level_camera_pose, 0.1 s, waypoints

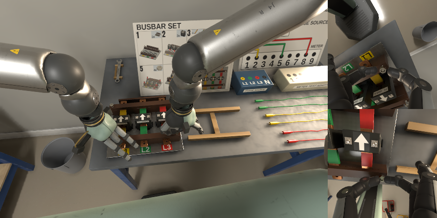R 49 521 254, -1 100 0, 96 1 28, 7, tips 0 -14 129, 23 80 144, 0 11 131, -23 81 144. L -190 525 225, 0 100 0, -88 -1 48, 19, tips 0 20 129, 23 -103 129, 0 -18 130, -23 -103 129. Base. Head -9 56. Camera 593, 0 83 56, 100 0 0
R512630313499600500596501528007t500500500i500500500m500500500r500500500 L453631306500600500412499548019t500500500i500500500m500500500r500500500 B500500500 E500500

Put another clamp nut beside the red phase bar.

R513630313499600500577501436000t500509495i500498501m500486492r500497501 L453631306499600501412499548020 E505500
